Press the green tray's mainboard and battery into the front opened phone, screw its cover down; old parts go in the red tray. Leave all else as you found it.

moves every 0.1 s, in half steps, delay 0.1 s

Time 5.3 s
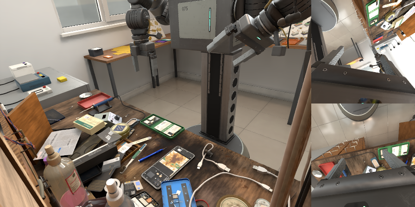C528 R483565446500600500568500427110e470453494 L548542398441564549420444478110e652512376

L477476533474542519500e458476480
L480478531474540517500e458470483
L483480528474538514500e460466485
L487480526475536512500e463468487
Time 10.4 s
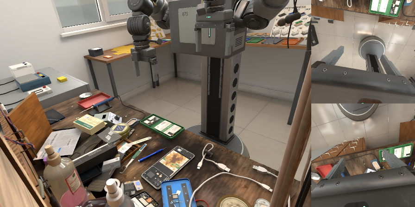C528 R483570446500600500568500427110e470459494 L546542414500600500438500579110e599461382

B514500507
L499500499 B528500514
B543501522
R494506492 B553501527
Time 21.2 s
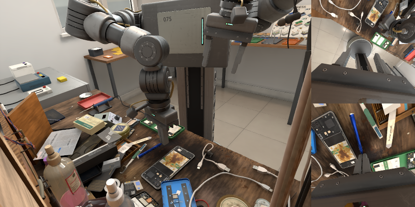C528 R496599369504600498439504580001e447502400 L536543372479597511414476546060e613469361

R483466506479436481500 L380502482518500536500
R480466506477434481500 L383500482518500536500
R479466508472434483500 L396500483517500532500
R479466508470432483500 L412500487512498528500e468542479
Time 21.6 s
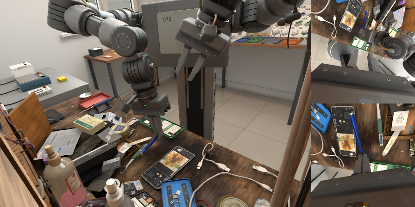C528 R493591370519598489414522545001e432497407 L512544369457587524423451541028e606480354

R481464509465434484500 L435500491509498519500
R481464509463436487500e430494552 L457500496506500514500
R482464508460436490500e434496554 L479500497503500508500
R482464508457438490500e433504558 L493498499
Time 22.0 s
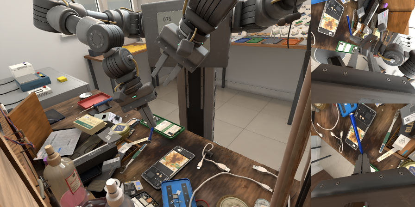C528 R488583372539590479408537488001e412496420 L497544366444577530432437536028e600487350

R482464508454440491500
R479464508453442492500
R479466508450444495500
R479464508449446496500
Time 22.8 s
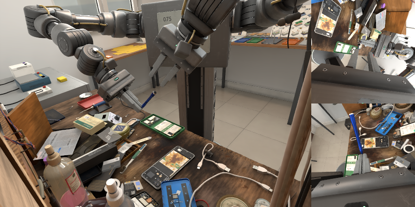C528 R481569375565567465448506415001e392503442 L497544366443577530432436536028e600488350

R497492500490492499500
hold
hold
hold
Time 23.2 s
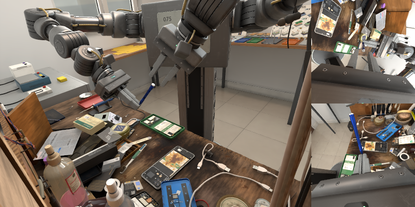C528 R480568375568564464453500412001e391504444 L497544366443577530432436536028e600488350

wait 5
L497506503
L492514506
L483524509
L475532512
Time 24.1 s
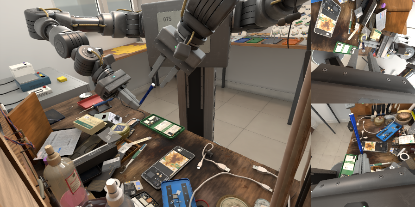C528 R480568375568564464453500412001e391504443 L496545367443577530432436536028e599488349

R500502500 L468542517
L465546520
L468544517
L472538515
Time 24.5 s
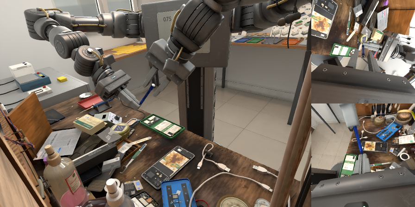C528 R480568375568564464453500412001e391504443 L490553370443577530432436536028e592493348

L481528512
L488518508
L494508503
hold
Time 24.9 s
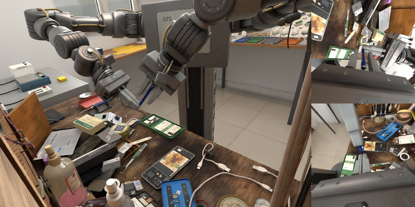C528 R480568375568564464453500412001e391504443 L485560372443577530432436536028e587497347

hold
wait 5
L497504503
L494508503
L490512505
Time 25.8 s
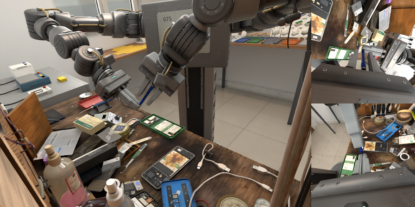C528 R480568375568564464453500412001e391504443 L485560373443577530432436536028e587497347

L489514506
L488516508
L489514506
L492510503
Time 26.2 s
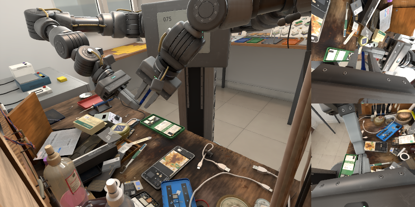C528 R480568375568564464453500412001e391504443 L482563374443577530432436536028e584499347

L496506502
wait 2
L499502501
hold
L499502501501500501472
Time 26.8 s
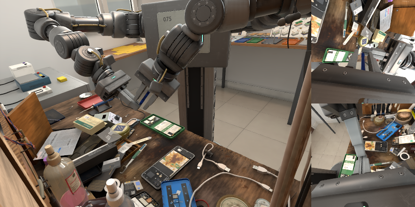C528 R480568375568565464453500412001e391504443 L482564374443577530432436536028e583500347

R501498499497498500500
L500502500500500500500
hold
R501496501 L499502501
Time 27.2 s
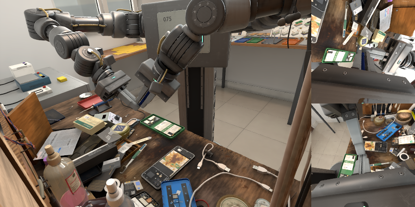C528 R480568375567565464453499411001e391504443 L482564374443576530432435536009e583500346

hold
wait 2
R503498500
Re500496500
hold
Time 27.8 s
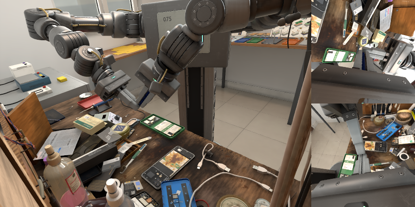C528 R480568375567565464453499412001e391504443 L482564374443577530432436536008e583500346

hold
hold
R503498500500500500523
hold
hold
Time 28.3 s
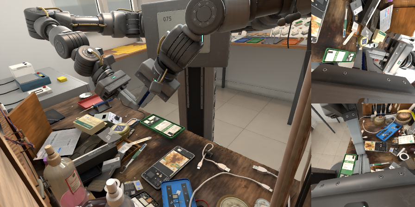C528 R480568375567565464453499412006e391503443 L482564374443576530432436536008e583500346

hold
hold
hold
R494498503
R489494506
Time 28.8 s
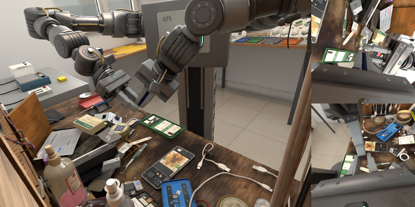C528 R480568375567565464453499412024e391503443 L481565374443576530432435536008e583501346

R482490511
R476486514
R472484515
R472484515
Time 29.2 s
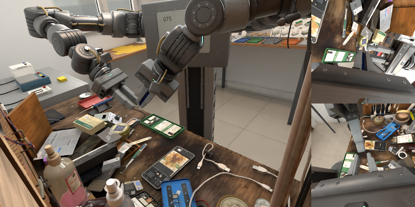C528 R476566377567565464453499412024e389502449 L481565374443576530432435536008e583501346

R478488512
R486492509
R494496503
hold
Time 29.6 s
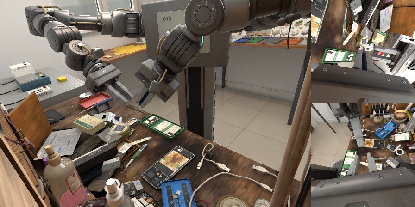C528 R472564380567565464453499412024e387501452 L481565374443576530432435536008e583501346

hold
R504504496506504500500 L514502502497500494500
R508510491514512499540 L533504506494500489500e509472505
R516518482526522502540e525482458 L560506509491500481500
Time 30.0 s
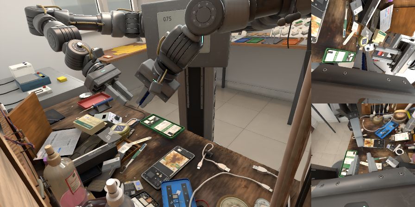C528 R472564379567565464453501412024e387501452 L482565375444577530432437536008e583500347

R522524476535530503540 L584508512486500474500
R528530469544538505540 L608510515482500464500
R533538465550546505535 L624514516479500458500
R534540463550552508500 L630512519477500454500e501430525
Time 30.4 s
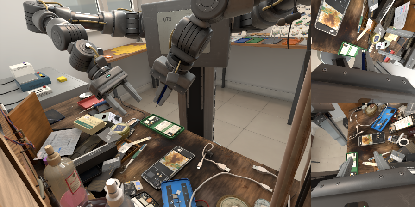C528 R476569375559574468436519426069e394497441 L498566377458588522422453541008e587490349

R533540465548554509500 L630512519478500456500e495432528
R531536463544556511500 L618510516480500460500
R531538463543560512500 L602508513483500465500
R532538462539562514500 L575504510488502472500
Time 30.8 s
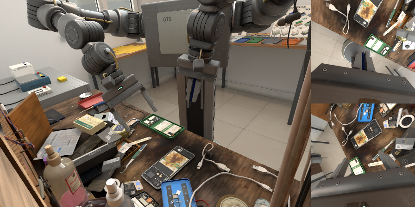C528 R483577367544587477413534464090e409495423 L524569380486599507413484546008e587478354

R531536463537562515500 L548504507492502482500
R533536465533562517500e602504436 L524502503495500490500
R533536465530562517500e608508442
R533536465528564520500
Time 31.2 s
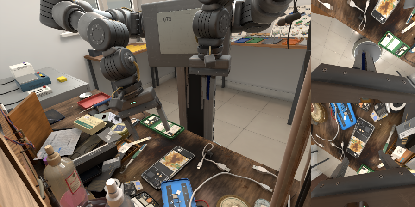C528 R489585359526596486405528514090e429495409 L535570382499600500412500547008e585473356

R530534465524564522500
R528532469518558522500
R523528472515550519500
R516518480509536514500
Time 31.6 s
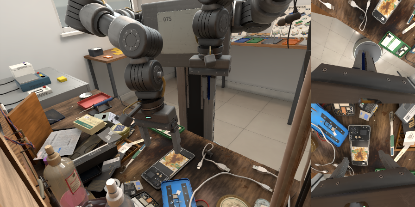C528 R496592352508600496419509558090e453500399 L535570382500600500412500547008e585473356

R511512488505524510500
hold
hold
hold
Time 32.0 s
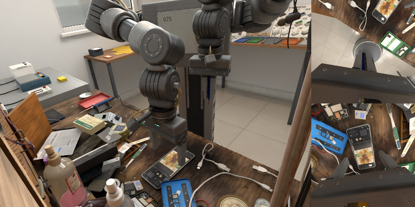C528 R499595349500600500431500572090e465504396 L535570382500600500412500547008e585473356

R500498500500500500500
hold
R500500500
hold
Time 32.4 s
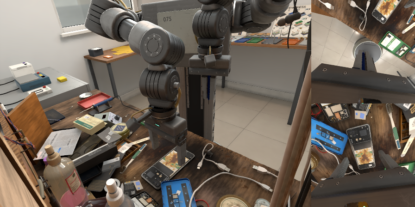C528 R498595349500600500431500573090e465504396 L535570382500600500412500547008e585473356

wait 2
R500508500
R500518500
R500528500500502500500
R500536500
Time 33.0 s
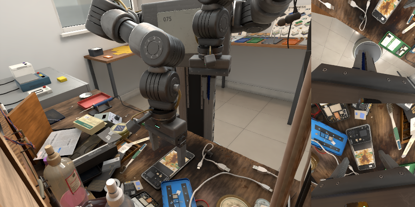C528 R498596349500600500431500573090e465505396 L535570382500600500412500547008e585473356

R500538500
R500536500
R500524500
R500514500
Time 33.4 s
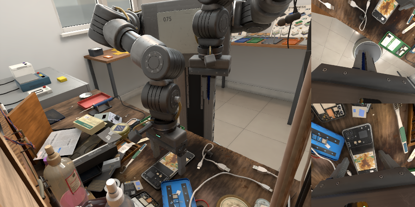C528 R498604349500600500432500573090e465510396 L535570382500600500412500547008e585473356

hold
hold
hold
R500500500500500500493
hold
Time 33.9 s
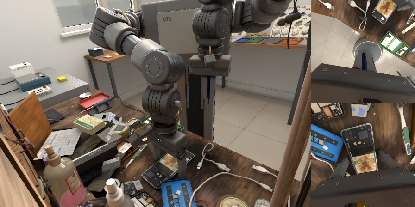C528 R498606349500600500432500573090e466512395 L535570382500600500412500547008e585473356

hold
R499498501500500500493
hold
R500500500500500500493
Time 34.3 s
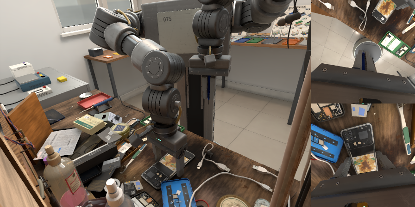C528 R498606349500600500432500573076e466512395 L535570382500600500412500547008e585473356

hold
hold
hold
R501500501500500500493
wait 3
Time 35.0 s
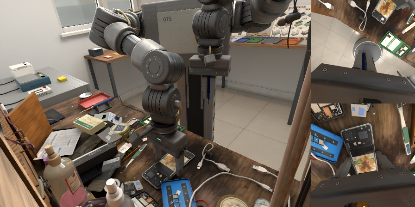C528 R498606349500600500432500573074e465512395 L535570382500600500412500547008e585473356

R499500501
R496500504
R493500507
R490500507
R488500510
